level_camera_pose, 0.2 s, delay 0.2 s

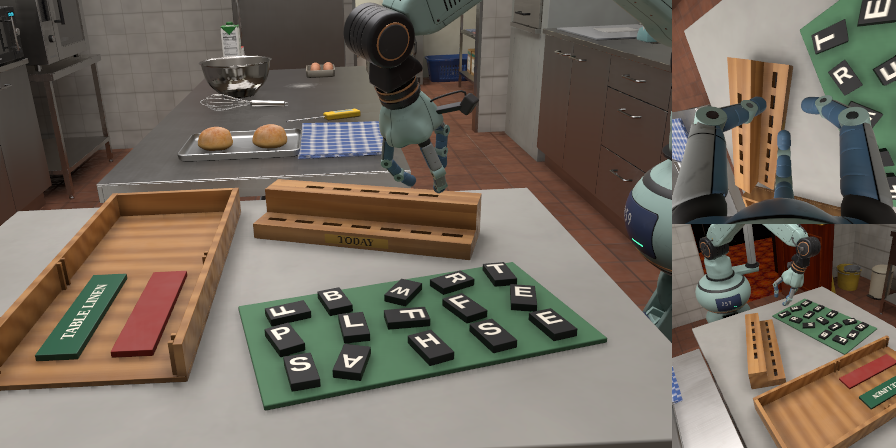R 134 313 969, 32 89 33, -62 46 -63, 46, tips 0 -31 147, 27 16 146, -27 16 146. Base. Camera 481, -2 37 93, 100 4 0
R534578492532589533438546437046t500500500i500500500m500500500 B500500500

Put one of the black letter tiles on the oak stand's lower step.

R534578492532589533438546437047 B509506510
